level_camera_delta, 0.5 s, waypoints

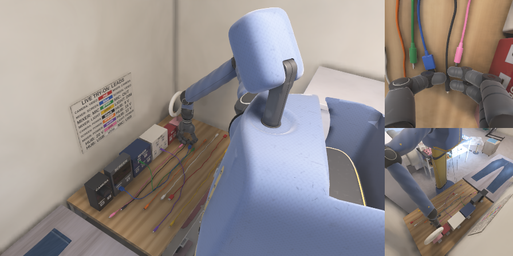R 12 1232 1420, 1 100 1, -89 0 47, 4, tips 0 -17 158, 15 6 159, -15 13 160. Base. Camera 1234, 3 61 79, 100 -4 0

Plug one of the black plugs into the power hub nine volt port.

R501502500500500500496t500505499i500498499m500498499 B500500500
